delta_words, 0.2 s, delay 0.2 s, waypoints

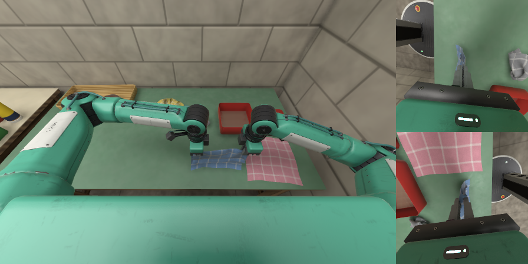R 199 515 265, 0 100 1, -1 1 -100, 9. L -5 513 262, 0 100 -1, 1 1 100, 2. Base. Head 0 54. Camera 660, 0 81 58, 100 0 0

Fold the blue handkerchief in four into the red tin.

R down 8 away 4 tipaway 0 close 3 L down 10 away 4 tipaway 0 close 2 B500499500
